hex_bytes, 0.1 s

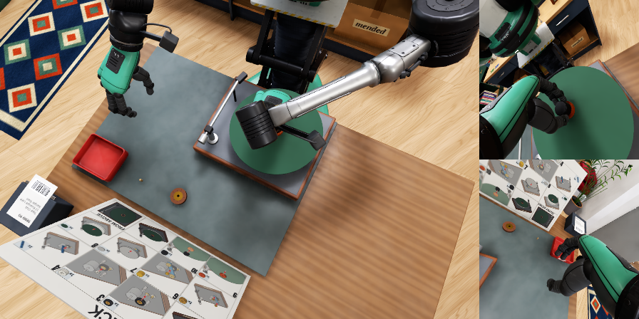R -267 552 323, -1 100 0, -61 0 -79, 49, tips 15 15 124, 24 79 125, 6 79 125, -10 40 66, -21 39 60. L 49 611 282, -2 100 0, -36 -1 -93, 22, tips 14 -25 124, 25 -62 126, 7 -63 125, -10 -41 57, -22 -41 52. Base. Camera 1588, -6 95 30, 100 6 0

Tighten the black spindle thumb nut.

8008008008008008007C08008008008008008008008008008008008008008008008047FC8017F380BA90EC380D7FF7FA8008008008008008008017E97FB7F87EB7EB800800800
